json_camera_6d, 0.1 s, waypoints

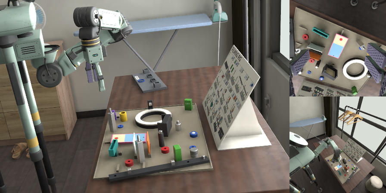R -170 -43 1369, 11 92 38, -36 -32 88, 106. Base. Camera 1497, -11 -92 -38
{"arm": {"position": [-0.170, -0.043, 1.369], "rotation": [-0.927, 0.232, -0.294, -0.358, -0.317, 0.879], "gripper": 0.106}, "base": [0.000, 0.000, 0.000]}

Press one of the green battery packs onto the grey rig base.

{"arm": {"position": [-0.084, -0.013, 1.330], "rotation": [-0.679, 0.345, -0.648, -0.725, -0.176, 0.666], "gripper": 0.034}, "base": [0.000, 0.000, 0.000]}
